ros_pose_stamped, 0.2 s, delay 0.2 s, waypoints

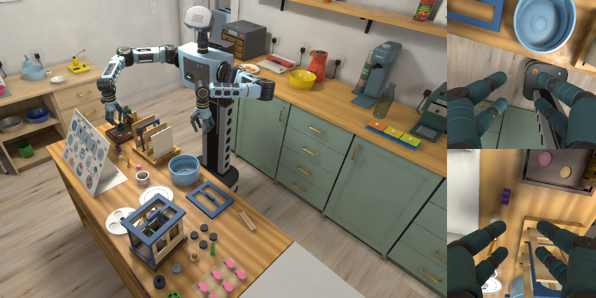R 556 -211 192, -1 13 -99, -100 -5 1, 35, tips 19 -25 131, 19 25 131, -19 25 131, -19 -25 131. L 413 286 278, 0 0 -100, 9 -100 0, 33, tips 19 25 131, 19 -25 131, -19 -26 131, -19 26 131. Base. Camera 1311 1017 1100, -64 -43 -63, -58 81 4
right_pose: {position: {x: 0.5559, y: -0.2113, z: 0.1918}, orientation: {x: -0.721, y: 0.690, z: 0.051, w: 0.044}}
right_gripper: {position: 0.0345}
right_thumb: {thumb_x: 0.0187, thumb_y: -0.0252, thumb_z: 0.1315}
right_index: {index_x: 0.0186, index_y: 0.0255, index_z: 0.1315}
right_middle: {middle_x: -0.0186, middle_y: 0.0254, middle_z: 0.1312}
right_ring: {ring_x: -0.0186, ring_y: -0.0255, ring_z: 0.1312}
left_pose: {position: {x: 0.4132, y: 0.2857, z: 0.2784}, orientation: {x: 0.999, y: 0.045, z: 0.001, w: 0.001}}
left_gripper: {position: 0.0335}
left_thumb: {thumb_x: 0.0186, thumb_y: 0.0248, thumb_z: 0.1306}
left_index: {index_x: 0.0186, index_y: -0.0249, index_z: 0.1308}
left_middle: {middle_x: -0.0186, middle_y: -0.0256, middle_z: 0.1307}
left_ring: {ring_x: -0.0186, ring_y: 0.0256, ring_z: 0.1306}
base: {forward: 0.0000, left: 0.0000, turn_left: 0.000}

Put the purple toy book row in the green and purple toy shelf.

right_gripper: {position: 0.0350}
right_index: {index_x: 0.0186, index_y: 0.0253, index_z: 0.1314}
right_middle: {middle_x: -0.0186, middle_y: 0.0255, middle_z: 0.1311}
right_ring: {ring_x: -0.0186, ring_y: -0.0252, ring_z: 0.1312}
left_pose: {position: {x: 0.4131, y: 0.2856, z: 0.2785}, orientation: {x: 0.999, y: 0.053, z: 0.001, w: 0.001}}
left_gripper: {position: 0.0336}
left_middle: {middle_x: -0.0186, middle_y: -0.0254, middle_z: 0.1307}
left_ring: {ring_x: -0.0186, ring_y: 0.0254, ring_z: 0.1306}
base: {forward: 0.0321, left: 0.0453, turn_left: -0.073}
